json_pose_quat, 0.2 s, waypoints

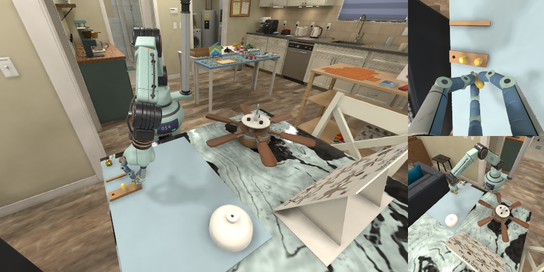R 534 -283 89, -14 -28 -95, 41 85 -31, 9, tips 0 -9 143, 13 5 145, -13 5 145. Base. Camera 1042 -300 574, -71 41 -57, 50 86 0
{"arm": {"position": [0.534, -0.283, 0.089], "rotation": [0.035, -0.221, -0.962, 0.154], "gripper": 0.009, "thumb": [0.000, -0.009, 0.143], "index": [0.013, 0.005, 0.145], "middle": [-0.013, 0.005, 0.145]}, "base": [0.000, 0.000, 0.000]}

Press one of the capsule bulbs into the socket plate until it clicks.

{"arm": {"position": [0.528, -0.305, 0.092], "rotation": [0.016, -0.223, -0.972, 0.064], "gripper": 0.000, "thumb": [0.000, -0.005, 0.141], "index": [-0.002, 0.002, 0.137], "middle": [0.002, 0.001, 0.137]}}
